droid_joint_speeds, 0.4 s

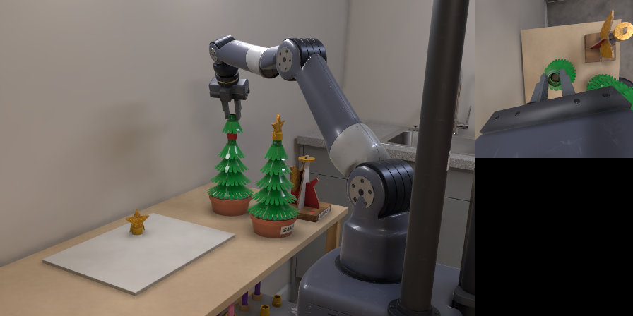R joints 25 54 30 -21 79 -128, 642 -358 311, 11 -43 -89, -97 -24 0, 25. Torso joints 566. Base. Camera -239 1067 588, 50 -83 -24, -85 -52 3

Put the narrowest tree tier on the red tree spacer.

[0.00, 0.01, 0.15, -0.01, -0.15, 0.06, 1.00, 0.000, 0.000, 0.000, 0.000]
